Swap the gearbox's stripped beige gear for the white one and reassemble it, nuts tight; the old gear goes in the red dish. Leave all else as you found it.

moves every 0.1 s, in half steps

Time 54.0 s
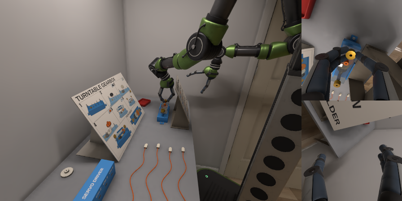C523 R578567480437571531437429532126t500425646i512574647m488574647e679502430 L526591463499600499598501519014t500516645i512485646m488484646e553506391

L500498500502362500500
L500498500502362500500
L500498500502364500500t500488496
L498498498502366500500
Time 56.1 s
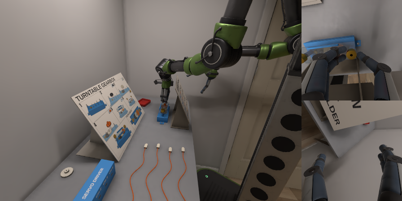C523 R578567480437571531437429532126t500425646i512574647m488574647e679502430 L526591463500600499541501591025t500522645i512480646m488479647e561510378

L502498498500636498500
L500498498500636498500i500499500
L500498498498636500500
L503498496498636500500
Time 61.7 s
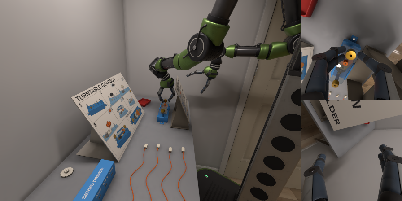C523 R578567480437571531437429532126t500425646i512574647m488574647e679502430 L526591463499600501600501503028t500523645i512478647m488477647e553506391

L501498494498634500500
L501498494498628500500
L501498496498590500500
L500498498496548499500
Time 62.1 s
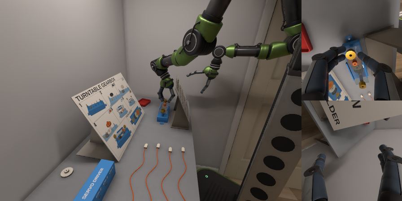C523 R578567480437571531437429532126t500425646i512574647m488574647e679502430 L526591462500600501581500441028t500523645i512478647m488477647e550502401

hold
L500498498498504502500
hold
hold
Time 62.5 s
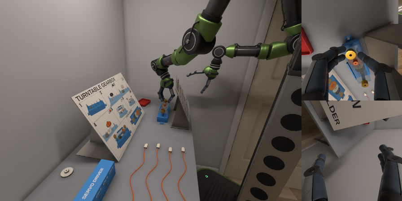C523 R578567480437571531437429532126t500425646i512574647m488574647e679502430 L526591462500600499578500438028t500523645i512478647m488477647e549501403

Lt500497501i500505500m500505500
Lt500496501i500506500
Lt500495500m500505500
Lt500494500i500506500m500505500
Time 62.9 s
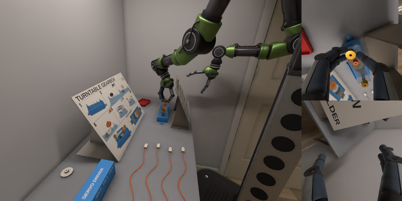C523 R578567480437571531437429532126t500425646i512574647m488574647e679502430 L526591462500600499578500438020t500519646i512482647m488482647e549501403

Lt500497500i500502500m500503500
Lt500497499i500503499m500503499
Lt500492496i500507497m500506497
Lt500488494i500510495m500510496
L500498498502492500500i500510496
L500498500502456500500t500489496i500511496m500510497
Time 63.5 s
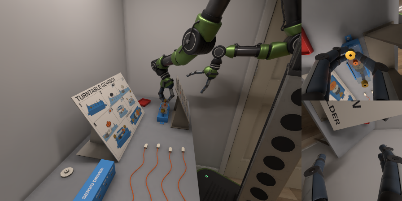C523 R578567480437571531437429532126t500425646i512574647m488574647e679502430 L526591462500600499579500439014t500515644i512484646m488484646e549501403

L500498500502412500500
L500496500500380500500
L500496500500366500500i500509497
L500498500500364500500
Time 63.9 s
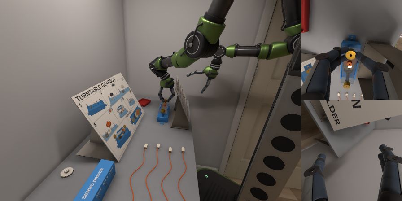C523 R578567480437571531437429532126t500425646i512574647m488574647e679502430 L526591463499600499600501493014t500516645i512485646m488485646e551505395

L500498500502362500500
L500498500502362500500
L500498500502362500500
L500498500502362500500
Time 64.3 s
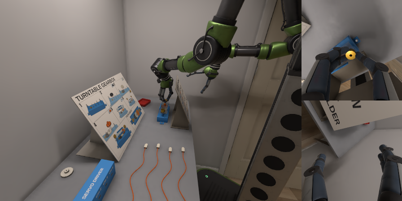C523 R578567480437571531437429532126t500425646i512574647m488574647e679502430 L526591463500600498580501559014t500516645i512485646m488485646e558509383

L498498500502364500500
L498498498504372503500
L498498498502382502500
L500498498504408503500
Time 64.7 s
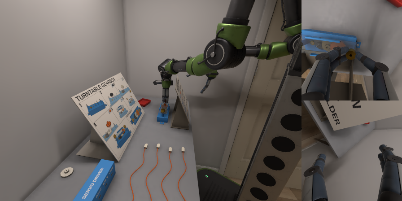C523 R578567480437571531437429532126t500425646i512574647m488574647e679502430 L526591463501600499507501600014t500516645i512485646m488485646e564511374

L500498500502444502500
hold
hold
hold
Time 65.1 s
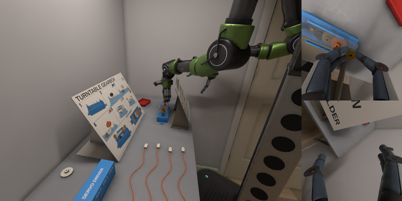C523 R578567480437571531437429532126t500425646i512574647m488574647e679502430 L526591463501600499482501598014t500516645i512485646m488485646e566511372

L500498498
Lt500494498i500505499m500504499
L500498498500504500500t500499500i500501500m500501500
L501500496500526500500t500502500i500499500m500499500
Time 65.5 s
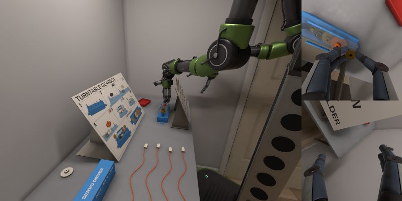C523 R578567480437571531437429532126t500425646i512574647m488574647e679502430 L526591463500600499483501598015t500516645i512484647m488484647e566511372

L502500498500560500500t500503500i500498500m500498500
L502498498500592500500t500504499i500496499m500496499
L502498500502614500500t500505500i500494500m500494500
L502498498502628498500
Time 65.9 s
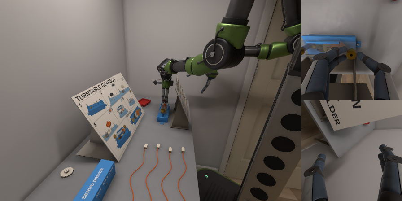C523 R578567480437571531437429532126t500425646i512574647m488574647e679502430 L526591463500600499535501594025t500522645i512480647m488480646e563511375

L502498500502634498500
L502498498500636498500
L502498498500636500500
L503498496498636500500
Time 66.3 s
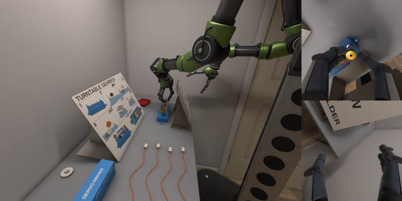C523 R578567480437571531437429532126t500425646i512574647m488574647e679502430 L526591463499600500592501540028t500523645i512478647m488478647e556508385

L503498496498636500500
L501498494498636500500
L501498494498636500500
L501498494498624500500
